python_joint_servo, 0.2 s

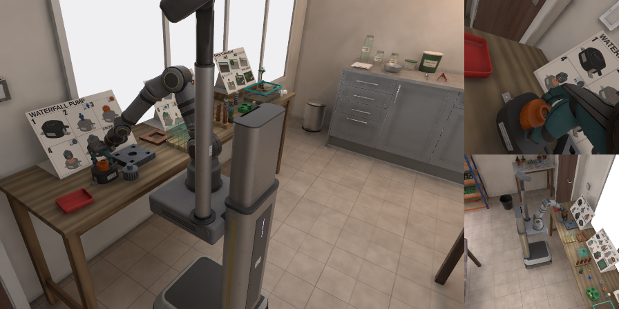R joints 6 21 24 120 -44 5 34, 485 150 68, 0 -1 -100, 92 38 0, 49, tips 12 8 104, 18 70 105, 3 70 105. Torso joints 513. Base. Camera -547 782 770, 46 -74 -49, -83 -55 6
arm.servo_j([0.096, 0.364, 0.418, 2.096, -0.760, 0.096, 0.589])
arm.gripper.move(0.049)
arm.move_thumb(0.012, 0.008, 0.104)
arm.move_index(0.018, 0.070, 0.105)
arm.move_middle(0.003, 0.070, 0.105)
torso.move(0.513)
base.move(0.000, 0.000, 0.000)

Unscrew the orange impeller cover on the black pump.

arm.servo_j([0.600, 0.559, 0.915, 2.049, -0.631, 0.183, 0.033])
arm.gripper.move(0.034)
arm.move_thumb(0.015, 0.040, 0.097)
arm.move_index(0.017, 0.048, 0.101)
arm.move_middle(0.004, 0.056, 0.102)
